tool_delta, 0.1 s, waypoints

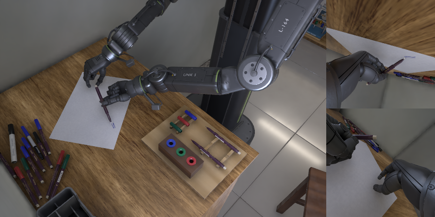R -232 746 681, -25 96 -15, -83 -29 -48, 9, tips 13 24 104, 13 54 105, 5 37 63, -8 34 56, -18 33 50. L -173 715 570, -85 0 -52, 37 -70 -61, 5, tips 11 -32 104, 19 -48 105, 5 -49 105, -9 -36 47, -18 -35 42. Base. Camera 763, 2 79 61, 100 -2 0

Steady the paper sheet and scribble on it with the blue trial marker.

R500499502500500499504t498496501i500500500m500500499r500500500l500501500 L514514509500500500495t504484494i499508497m500509496r500499500l501501501 B500500500
